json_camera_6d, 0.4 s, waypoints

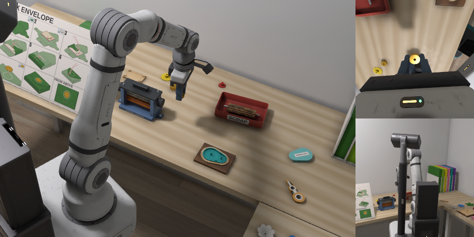R 10 -84 1616, -6 71 70, -33 65 -68, 25. Base. Camera 1205, 6 -71 -70
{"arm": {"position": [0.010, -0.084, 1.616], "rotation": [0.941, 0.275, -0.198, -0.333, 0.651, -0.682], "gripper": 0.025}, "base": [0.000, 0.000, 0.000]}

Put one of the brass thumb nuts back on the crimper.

{"arm": {"position": [-0.042, -0.115, 1.622], "rotation": [0.892, -0.275, 0.358, 0.447, 0.651, -0.614], "gripper": 0.013}, "base": [0.000, 0.000, 0.000]}
